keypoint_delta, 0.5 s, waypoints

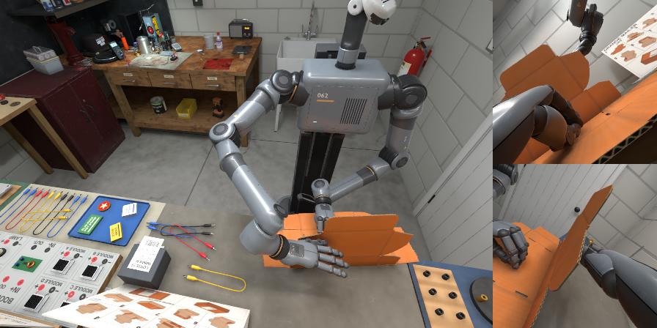R 152 715 294, 24 97 -3, 96 -24 -14, 28, tips 58 103 73, 33 142 96, 6 153 101, -22 144 97. L 240 819 423, -10 59 -80, 6 81 59, 0, tips 17 -48 119, 24 -56 125, 6 -51 125, -13 -50 121. Base. Camera 831, -3 70 71, 100 4 0

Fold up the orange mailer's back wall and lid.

R491563436494501500502499494t500500501i500500500m500500500r500500500 L500502499501501501501502500t502484493i499517493m500508496r500501499
